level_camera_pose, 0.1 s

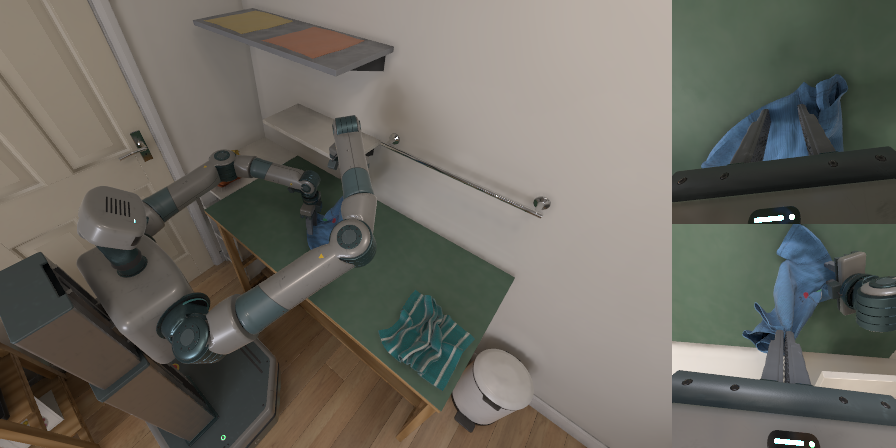R 65 682 836, 11 96 25, -75 -8 66, 3. L -89 980 895, 0 100 1, 27 -1 96, 44. Base. Camera 995, 1 73 68, 100 -2 0
R516670459511596525425492566003 L478745474500600501527499596044 B500500500

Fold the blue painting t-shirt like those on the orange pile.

R516670459511596525425492565001 L478746474499600500527500596034
